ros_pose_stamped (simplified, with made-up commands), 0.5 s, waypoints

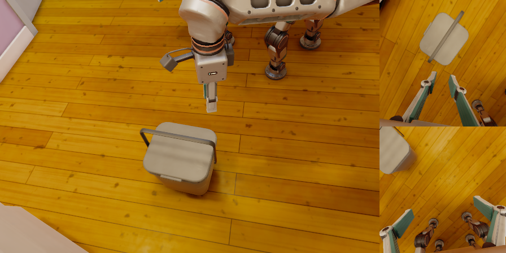R 495 -8 458, 0 0 -100, 0 -100 0, 144. L 654 301 415, 2 -4 -100, -57 -82 2, 34. Camera 917 623 945, -27 -47 -84, -74 66 -13
right_pose: {position: {x: 0.4952, y: -0.0083, z: 0.4581}, orientation: {x: 1.000, y: -0.001, z: 0.001, w: 0.000}}
right_gripper: {position: 0.1438}
left_pose: {position: {x: 0.6537, y: 0.3013, z: 0.4153}, orientation: {x: 0.955, y: -0.297, z: 0.017, w: 0.017}}
left_gripper: {position: 0.0339}

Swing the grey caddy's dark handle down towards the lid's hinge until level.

right_pose: {position: {x: 0.4951, y: -0.0082, z: 0.4580}, orientation: {x: 1.000, y: -0.001, z: 0.000, w: 0.000}}
right_gripper: {position: 0.1439}
left_pose: {position: {x: 0.7522, y: 0.2502, z: 0.3243}, orientation: {x: 0.876, y: -0.481, z: 0.038, w: 0.022}}
